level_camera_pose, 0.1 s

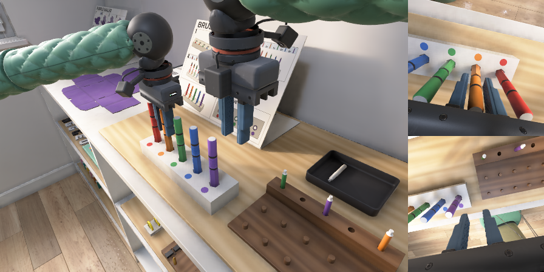R 36 225 338, 0 100 0, 65 0 -76, 24. L -112 319 510, 0 100 0, -63 0 78, 26. Camera 435, -4 56 83, 100 6 0
R509556335500600500565500424024 L472580378500600500437500578026

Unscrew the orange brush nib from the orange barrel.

L472580377500600501437499578013
